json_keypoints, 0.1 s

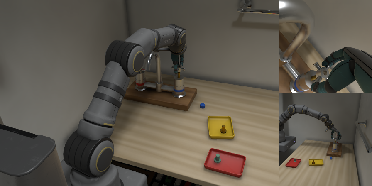R 660 -26 162, 0 1 -100, 99 15 0, 48, tips 13 10 105, 18 66 106, 3 75 105. Base. Camera -385 -404 763, 74 40 -54, 43 -90 -8
{"arm": {"points": [659.4, -26.6, 282.5, 626.0, -31.1, 162.4, 693.0, -20.8, 162.6], "thumb": [13.2, 10.1, 104.7], "index": [17.8, 65.9, 105.8], "middle": [2.8, 75.1, 105.5]}, "base": [0.0, 0.0, 0.000]}

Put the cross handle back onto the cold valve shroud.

{"arm": {"points": [657.8, -27.9, 278.1, 631.9, -31.1, 158.0, 684.6, -22.8, 158.2], "thumb": [12.5, 21.3, 103.6], "index": [17.8, 66.3, 105.8], "middle": [3.7, 65.5, 104.5]}, "base": [0.1, 0.1, 0.000]}
